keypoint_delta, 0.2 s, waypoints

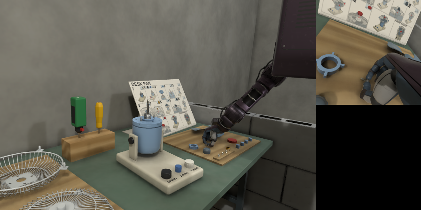R 234 358 905, -20 98 -7, -32 0 95, 0, tips 15 30 90, 16 47 91, 5 37 56, -8 35 50, -18 34 46. Base. Camera 363, 1 20 98, 100 -4 0

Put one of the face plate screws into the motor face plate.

R500496499501500498499500506t501502499i499498499m500500501r500499501l501499501 B500500500
